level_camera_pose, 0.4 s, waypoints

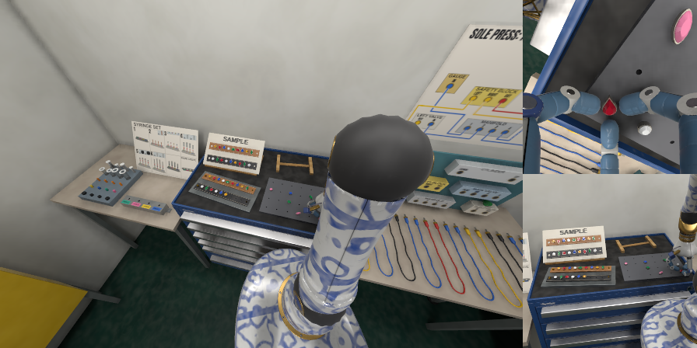R 235 628 333, 0 100 0, 15 0 99, 21, tips 0 -19 133, 16 9 132, -16 9 132. Base. Camera 1605, 0 74 67, 100 0 0
R559657333500600500515500599021t500500500i500500500m500500500 B500500500

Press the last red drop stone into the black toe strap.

R559657333500600500515500599011t500506500i496497500m504498500 B500500501
